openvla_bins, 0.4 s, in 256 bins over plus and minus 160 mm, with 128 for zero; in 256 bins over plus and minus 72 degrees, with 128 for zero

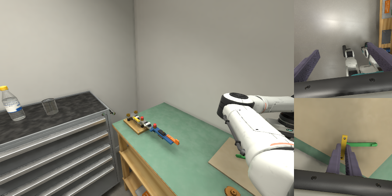R 576 255 571, 0 90 43, -90 -19 39, 12. L -343 192 160, 0 91 42, 77 -27 58, 128. Base. Head -40 25. Camera 560, 0 -91 -42

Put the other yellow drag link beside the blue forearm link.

43 105 148 129 108 119 0 128 128 128 128 128 128 255 128 128 128 128 128
